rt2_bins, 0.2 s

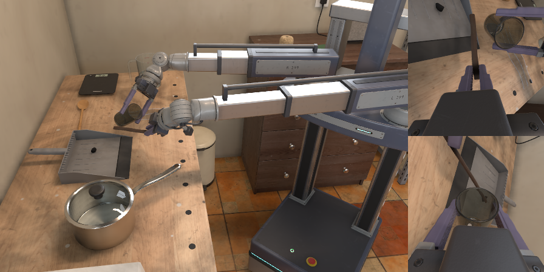R 592 -627 106, 79 5 -61, 58 -38 72, 60. L 610 -516 97, -10 -76 -65, -77 -35 53, 11. Camera 1253 237 757, -64 -50 -58, -62 79 0

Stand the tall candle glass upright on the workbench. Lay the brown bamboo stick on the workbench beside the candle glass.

0 110 137 130 153 129 117 87 119 125 127 128 113 112 254
